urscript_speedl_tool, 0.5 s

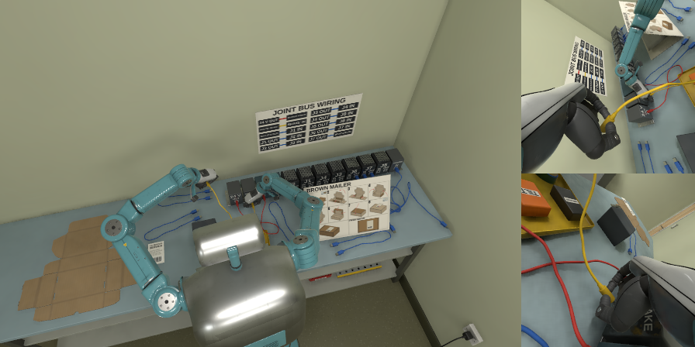R -118 1460 967, -6 99 13, -94 -1 -33, 1, tips 19 34 106, 19 57 108, 7 44 63. L -283 1095 841, -21 94 26, -78 0 -63, 2, tips 18 -34 106, 19 -57 108, 7 -45 63. Base. Camera 1492, -4 78 63, 100 5 0

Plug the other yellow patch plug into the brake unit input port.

speedl(in_tool([-0.018, -0.004, 0.001, 0.00, -0.01, 0.01]), a=5) # right
rq_move(255) # right
set_thumb([0.000, 0.000, 0.000]) # right
set_index([0.000, 0.000, 0.000]) # right
set_middle([0.000, 0.000, 0.000]) # right
speedl(in_tool([0.000, 0.000, 0.000, 0.00, 0.00, 0.00]), a=5) # left
rq_move(254) # left
set_thumb([0.000, 0.000, 0.000]) # left
set_index([0.000, 0.000, 0.000]) # left
set_middle([0.000, 0.000, 0.000]) # left
set_base([0.000, 0.000, 0.000])
